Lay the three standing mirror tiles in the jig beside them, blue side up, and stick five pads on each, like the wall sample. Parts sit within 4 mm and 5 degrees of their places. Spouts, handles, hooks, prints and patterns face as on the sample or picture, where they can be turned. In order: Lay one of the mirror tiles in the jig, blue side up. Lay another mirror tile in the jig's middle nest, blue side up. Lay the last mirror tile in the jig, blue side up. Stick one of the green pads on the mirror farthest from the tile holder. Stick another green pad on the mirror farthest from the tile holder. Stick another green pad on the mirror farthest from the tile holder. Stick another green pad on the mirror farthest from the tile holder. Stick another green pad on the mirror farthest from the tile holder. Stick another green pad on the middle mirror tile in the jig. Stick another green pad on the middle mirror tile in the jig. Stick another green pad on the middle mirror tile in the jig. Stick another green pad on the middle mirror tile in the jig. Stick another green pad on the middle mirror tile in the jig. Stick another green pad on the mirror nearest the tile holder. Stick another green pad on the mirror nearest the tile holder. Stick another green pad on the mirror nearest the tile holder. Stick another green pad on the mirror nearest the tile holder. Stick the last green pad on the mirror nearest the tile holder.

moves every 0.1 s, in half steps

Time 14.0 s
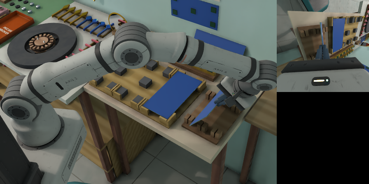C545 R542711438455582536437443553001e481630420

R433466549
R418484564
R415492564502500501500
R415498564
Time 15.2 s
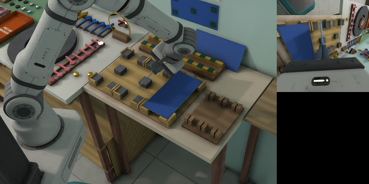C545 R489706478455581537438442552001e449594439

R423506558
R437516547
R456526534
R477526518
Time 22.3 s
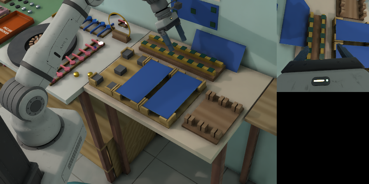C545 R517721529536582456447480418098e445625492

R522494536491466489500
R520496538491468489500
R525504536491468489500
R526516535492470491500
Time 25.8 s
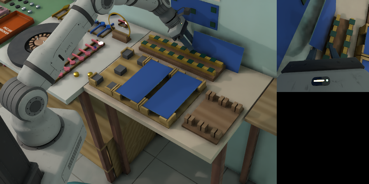C545 R533732541556580477470494405043e450634494

R496494507523516498500
R499490507524518496500
R502488507523520498500
R502482504519514503500
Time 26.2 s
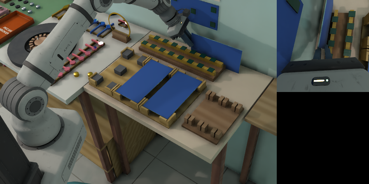C545 R533730543554583484456512411012e450631492

R503476500512506507500
R508466494513504516500
R515458489518506523500
R529466475522506524500
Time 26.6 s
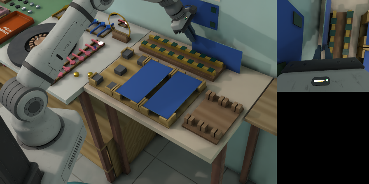C545 R536723541543590492450516415012e452627487

R544482463522506524500
R553492458524506525500
R554494457524506525500
R554490454524506525500
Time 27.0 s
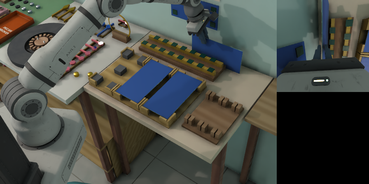C545 R547721532526596507443521421012e461627477

R554490451521506525500
R556494445510504522500
R556496442500502518500
R548498446493502515500
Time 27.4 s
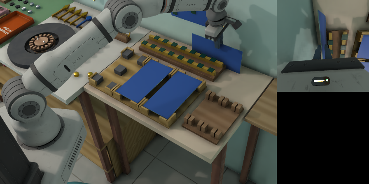C545 R558719521512598513438517423012e472637469

R536500454490502512500
R523500467492500506500
R512500479495500503500
R506500490
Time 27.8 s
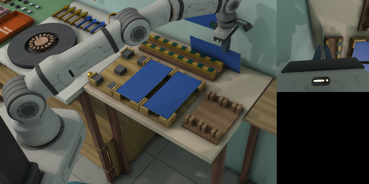C545 R563719513505600507437509423012e477648468

hold
hold
R499498502500500500488
hold
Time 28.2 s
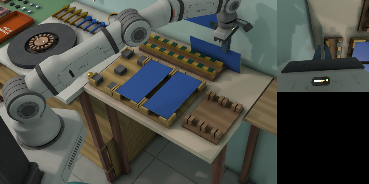C545 R563719513505600507437509423007e478649467

hold
hold
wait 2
R500488500
R500470497
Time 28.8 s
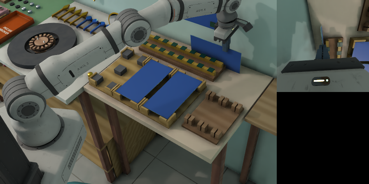C545 R563719514505600507437509423001e478649468

R497442495
R491422492
R467420493501510506500
R443436494499520510500
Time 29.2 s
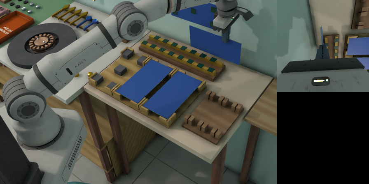C545 R561705512504600507434508425001e475640466

R423466493498526514500
R414492494499530517500
R411504494497532519500
R410504495497532519500
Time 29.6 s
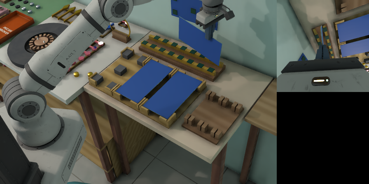C545 R543701511495600505419499441001e466622464

R409504497499532520500
R409504497500532518500
R410504495499532517500
R410502495497532519500
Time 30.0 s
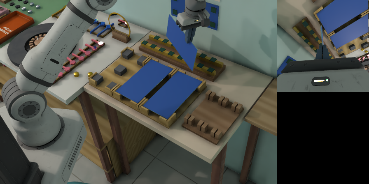C545 R523702510483598507408487463001e457610462

R410502498499532520500
R412504499500532518500
R412504497499532517500
R412502497497532519500
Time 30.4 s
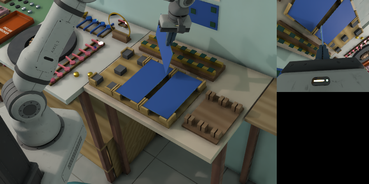C545 R504703510473596511404474486001e449602460

R412502497497532519500
R410504498500530518500
R412504499500530518500
R413502498499532517500
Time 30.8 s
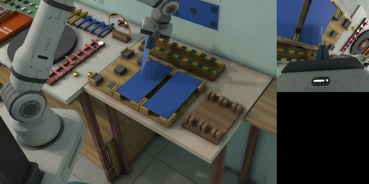C545 R484704509464592518408462509001e442595457

R413502498499532517500
R412502499499532517500
R413502498499532520500
R413504498499532520500
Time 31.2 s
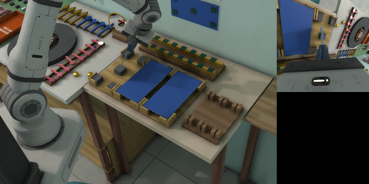C545 R465705509458587526419451532001e434590454

R416506498499530517500
R420510499500528516500
R435520500500524513500
R453530500499518510500
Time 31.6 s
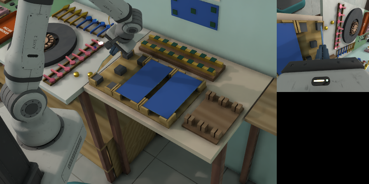C545 R450707509455583534432444547001e428586452

R474530499499510507500
R490522499
R498510499
hold
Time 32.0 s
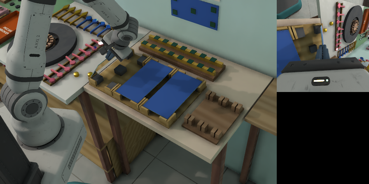C545 R444712509454581536438441552001e430588454

hold
hold
hold
R500506500
R500514500
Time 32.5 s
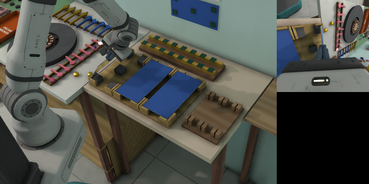C545 R444713509454581536438441552001e430588455

R500514500
R500510500502500501533
hold
hold
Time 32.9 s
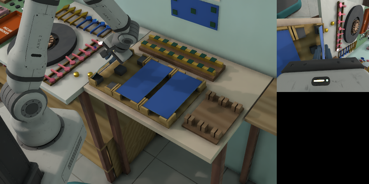C545 R445715509453580537438441551017e432589456

hold
hold
hold
R500502500
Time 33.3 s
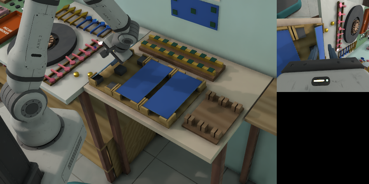C545 R444715509453580537438441551034e432589456

R505508497
R511516491
R518530484
R523542482
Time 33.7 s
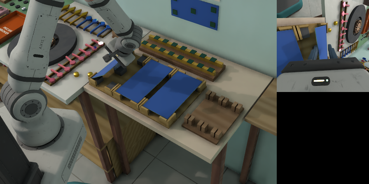C545 R447720506453580537438441551034e436591457

R521550484
R517552486
R512550489
R508546494
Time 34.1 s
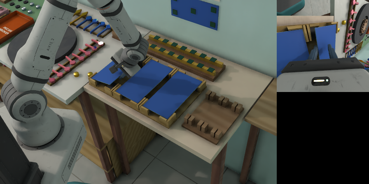C545 R451731504453580537438440551034e445598460

R504538495
R501528498
R500514500
hold
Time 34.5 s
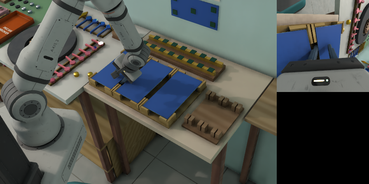C545 R451737503453580537438440551034e449603462

hold
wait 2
R505490494
R513480490498500499500
R528462495497500495500
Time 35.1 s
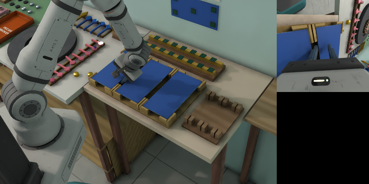C545 R452734502454581536438441551034e448601460

R540454508494500492500
R542468543490500487500
R540490577484500482500
R537502596481500479500
